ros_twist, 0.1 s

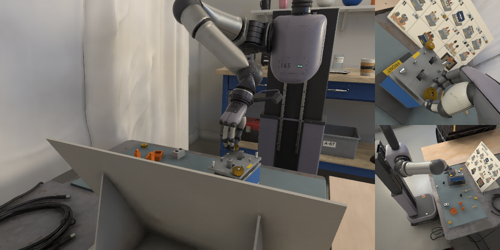R 445 -93 872, 0 0 -100, 98 -21 0, 17, tips 11 24 104, 19 55 105, 5 53 105, -8 36 47. Base. Camera 1099 101 1146, -85 -43 -31, -45 89 0

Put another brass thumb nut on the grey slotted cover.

twist: {linear: {x: -0.004, y: 0.000, z: 0.000}, angular: {x: -0.01, y: 0.05, z: -2.00}}
gripper: {position: 0.002}
thumb: {thumb_x: 0.000, thumb_y: 0.000, thumb_z: 0.000}
index: {index_x: 0.000, index_y: 0.000, index_z: 0.000}
middle: {middle_x: 0.000, middle_y: 0.000, middle_z: 0.000}
ring: {ring_x: 0.000, ring_y: 0.000, ring_z: 0.000}
cmd_vel: {linear: {x: 0.000, y: 0.000}, angular: {z: 0.00}}
